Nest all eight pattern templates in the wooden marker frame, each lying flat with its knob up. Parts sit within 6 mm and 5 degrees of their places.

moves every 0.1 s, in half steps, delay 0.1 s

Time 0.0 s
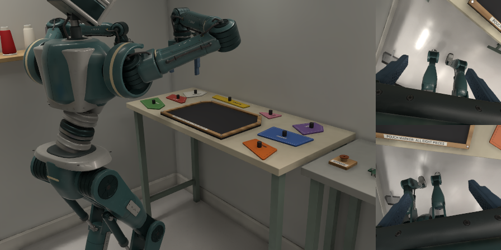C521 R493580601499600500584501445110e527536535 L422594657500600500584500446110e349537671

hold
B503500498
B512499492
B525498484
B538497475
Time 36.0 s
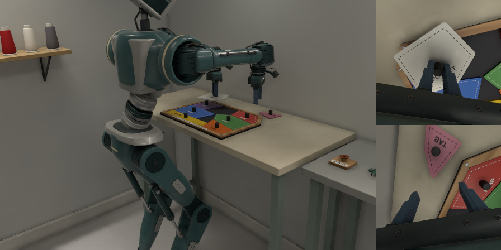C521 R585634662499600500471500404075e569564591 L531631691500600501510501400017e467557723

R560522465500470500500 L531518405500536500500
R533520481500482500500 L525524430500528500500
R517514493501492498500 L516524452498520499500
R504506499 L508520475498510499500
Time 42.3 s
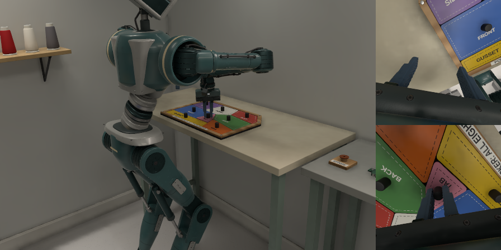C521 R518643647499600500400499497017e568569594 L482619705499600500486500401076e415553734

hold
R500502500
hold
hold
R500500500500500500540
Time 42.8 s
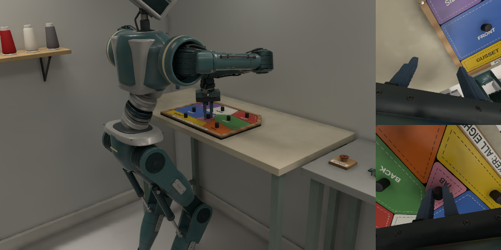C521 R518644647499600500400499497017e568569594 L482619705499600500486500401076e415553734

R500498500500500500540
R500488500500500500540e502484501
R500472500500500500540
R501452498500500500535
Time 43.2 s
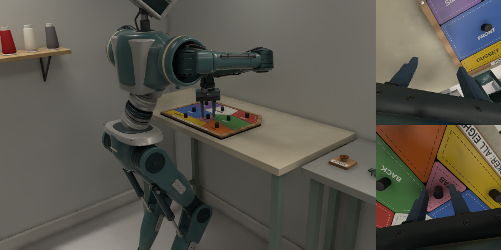C521 R518641647499600500400499497049e568567594 L482619705499600500486500401076e415553734

R503436490
R513424475
R519420454
R532422426
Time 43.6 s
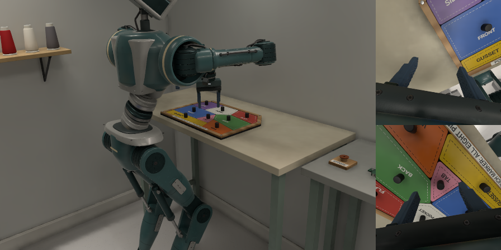C521 R520626642499600501400499497075e570558587 L482619705499600500486500401076e415553734

R539432406
R540450404498500499500
R534470414
R526486439
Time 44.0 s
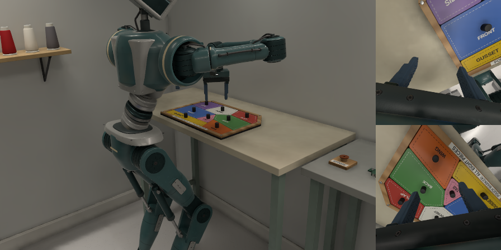C521 R528615623500600501400500497075e572553563 L482619704499600500486500401076e415553734

R516496463e495494450
R506500483
hold
hold
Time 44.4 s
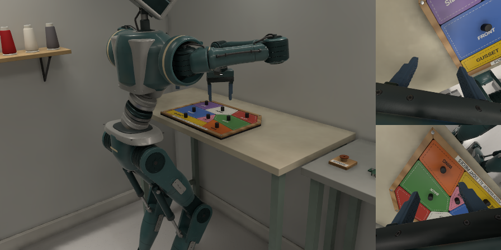C521 R530614618500600500400500497075e572553557 L482619705499600500486500401076e415553734

hold
hold
hold
hold
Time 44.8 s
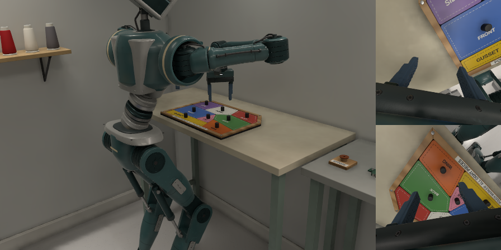C521 R530614618500600500400500497075e572553557 L482619705499600500486500401076e415553734

hold
hold
hold
hold
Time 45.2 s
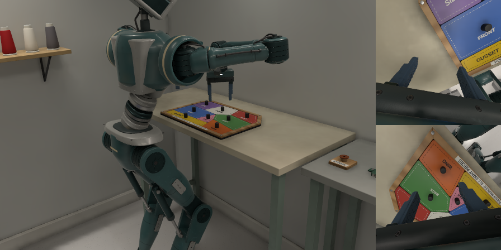C521 R530614618500600500400500497075e572553557 L482619705499600500486500401076e415553734

done
